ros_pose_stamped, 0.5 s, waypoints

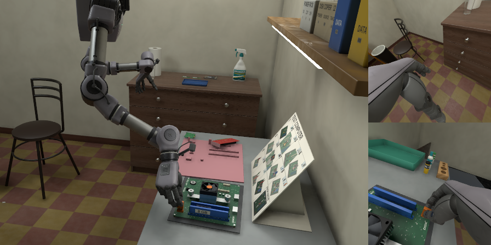R 308 -678 56, 31 -9 -95, -36 -93 -3, 2, tips 16 39 124, 21 57 125, 5 56 124, -12 43 56, -28 40 51. L 219 359 139, 39 3 -92, 69 -67 27, 96, tips 15 12 123, 26 -105 124, 5 -106 125, -16 -106 122, -40 -102 103. Base. Camera 193 -1576 713, 12 92 -38, 99 -11 4
right_pose: {position: {x: 0.3075, y: -0.6784, z: 0.0558}, orientation: {x: 0.969, y: -0.185, z: 0.162, w: 0.014}}
right_gripper: {position: 0.0022}
right_thumb: {thumb_x: 0.0157, thumb_y: 0.0394, thumb_z: 0.1243}
right_index: {index_x: 0.0213, index_y: 0.0569, index_z: 0.1250}
right_middle: {middle_x: 0.0050, middle_y: 0.0562, middle_z: 0.1243}
right_ring: {ring_x: -0.0118, ring_y: 0.0427, ring_z: 0.0555}
right_little: {little_x: -0.0277, little_y: 0.0399, little_z: 0.0508}
left_pose: {position: {x: 0.2186, y: 0.3590, z: 0.1389}, orientation: {x: 0.895, y: 0.401, z: 0.185, w: 0.068}}
left_gripper: {position: 0.0960}
left_thumb: {thumb_x: 0.0150, thumb_y: 0.0120, thumb_z: 0.1231}
left_index: {index_x: 0.0259, index_y: -0.1054, index_z: 0.1244}
left_middle: {middle_x: 0.0050, middle_y: -0.1062, middle_z: 0.1253}
left_ring: {ring_x: -0.0161, ring_y: -0.1064, ring_z: 0.1217}
left_little: {little_x: -0.0397, little_y: -0.1020, little_z: 0.1032}
base: {forward: 0.0000, left: 0.0000, turn_left: 0.000}

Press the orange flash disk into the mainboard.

right_pose: {position: {x: 0.3075, y: -0.6784, z: 0.0658}, orientation: {x: 0.969, y: -0.185, z: 0.162, w: 0.014}}
right_gripper: {position: 0.0000}
right_thumb: {thumb_x: 0.0192, thumb_y: 0.0639, thumb_z: 0.1134}
right_index: {index_x: 0.0203, index_y: 0.0444, index_z: 0.1207}
right_middle: {middle_x: 0.0050, middle_y: 0.0463, middle_z: 0.1199}
right_ring: {ring_x: -0.0115, ring_y: 0.0419, ring_z: 0.0561}
right_little: {little_x: -0.0272, little_y: 0.0391, little_z: 0.0514}
left_pose: {position: {x: 0.2193, y: 0.3589, z: 0.1396}, orientation: {x: 0.895, y: 0.401, z: 0.185, w: 0.068}}
base: {forward: 0.0001, left: 0.0005, turn_left: 0.000}
